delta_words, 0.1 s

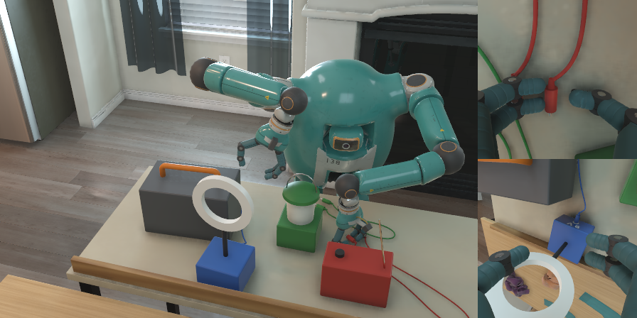R 18 896 1280, -43 90 2, 90 43 -8, 60, tips 0 -39 137, 12 38 139, -12 38 139. L 310 1196 1305, 13 99 9, -81 16 -56, 23, tips 0 21 129, 12 -20 131, -12 -20 131. Base. Camera 2019, -2 56 83, 100 3 0

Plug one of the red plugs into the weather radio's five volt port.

R right 0 open 1t500500500i500500500m500500500 L left 6 down 4 near 4 tipnear 3 tipleft 4 open 1t500500501i500500500m500500500 B500500500
